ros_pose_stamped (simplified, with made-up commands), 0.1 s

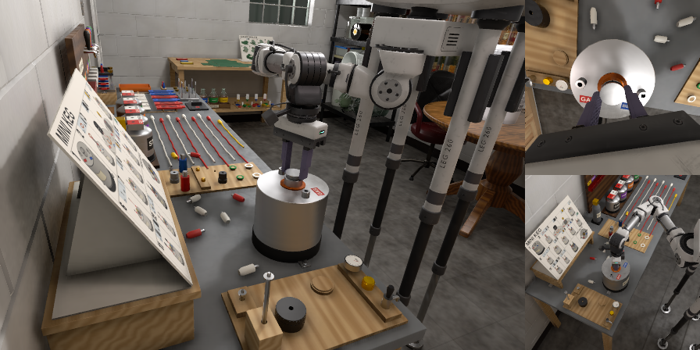R 602 30 198, 0 0 -100, 17 -98 0, 41. Base. Camera 1104 533 518, -57 -70 -43, -80 60 7
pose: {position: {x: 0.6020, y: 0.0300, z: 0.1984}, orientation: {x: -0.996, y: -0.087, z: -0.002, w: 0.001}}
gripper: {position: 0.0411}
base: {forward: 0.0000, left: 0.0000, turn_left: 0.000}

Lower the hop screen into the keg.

pose: {position: {x: 0.6013, y: 0.0297, z: 0.1932}, orientation: {x: -0.996, y: -0.087, z: -0.002, w: 0.001}}
gripper: {position: 0.0365}
base: {forward: -0.0002, left: -0.0001, turn_left: 0.000}
